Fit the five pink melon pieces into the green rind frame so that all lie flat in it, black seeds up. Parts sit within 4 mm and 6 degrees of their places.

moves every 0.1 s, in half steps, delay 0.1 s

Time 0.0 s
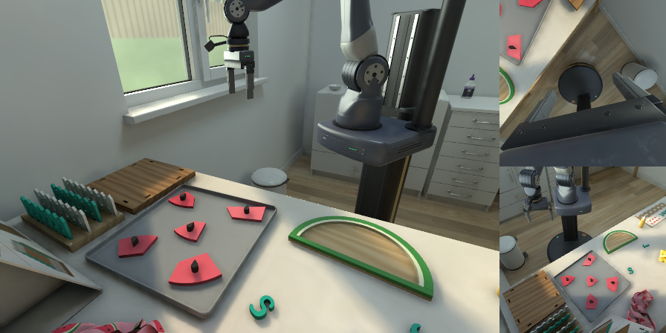C527 R491543460501600500450500587110e565442470

hold
B504499500
B516496500
R498500499 B531492499
B543489499
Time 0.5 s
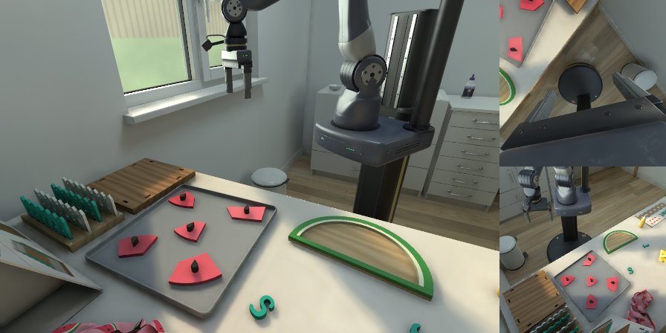C527 R485542458501600500450500587110e558442468

B551487499
B554486499
B552487499
B545489499
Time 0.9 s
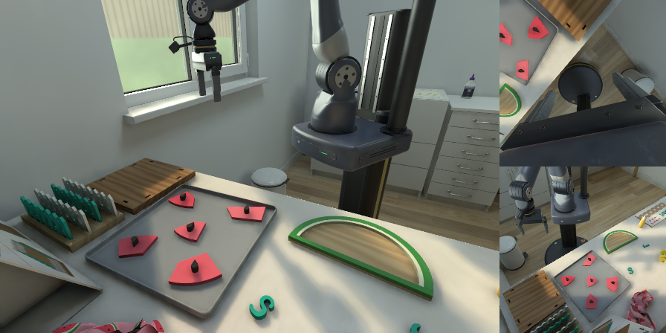C527 R462543452501600500450500587110e535442462

B533492500
B519495500
hold
hold
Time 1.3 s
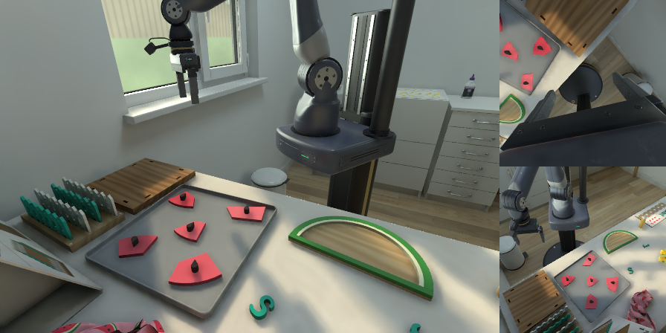C527 R452543450501600500450500587110e526442459

hold
hold
hold
hold
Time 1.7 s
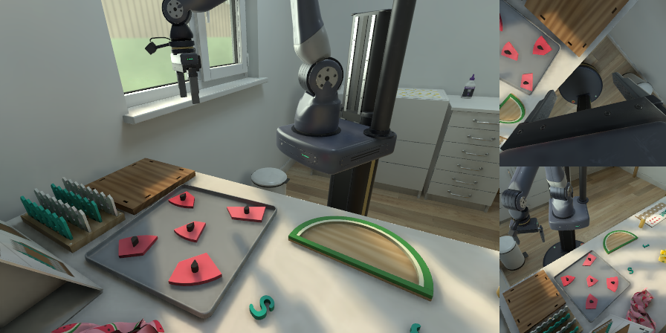C527 R453543450501600500450500587110e526442459

R497508481500492500460
R491516459500482500460
R485524437500474500460
R482532420500470500460
